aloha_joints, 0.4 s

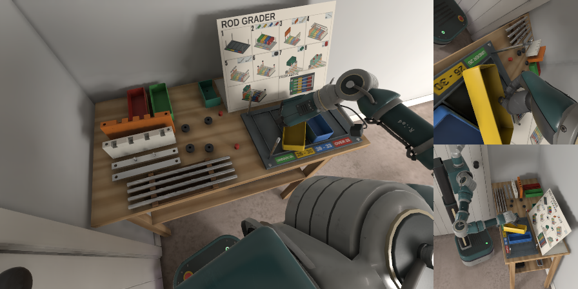R joints 120 124 -123 116 -79 63 80, 325 -440 62, 44 -23 -87, 21 97 -15, 0, tips 21 42 123, 18 53 125, 7 49 122, -10 43 56, -22 42 51. Torso joints 637. Base. Head -32 59. Camera 108 -41 563, 44 -27 -85, -53 -85 0
[2.093, 2.168, -2.148, 2.021, -1.385, 1.108, 1.399, 0.00, 0.021, 0.042, 0.123, 0.018, 0.053, 0.125, 0.007, 0.049, 0.122, -0.010, 0.043, 0.056, -0.022, 0.042, 0.051, 0.637, 0.000, 0.000, 0.000, -0.559, 1.022]

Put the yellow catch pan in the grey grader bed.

[2.148, 2.115, -2.195, 1.887, -1.221, 1.252, 1.112, 0.00, 0.013, 0.066, 0.111, 0.020, 0.037, 0.118, 0.005, 0.040, 0.117, -0.011, 0.042, 0.056, -0.021, 0.041, 0.052, 0.637, 0.000, 0.000, 0.000, -0.559, 1.022]
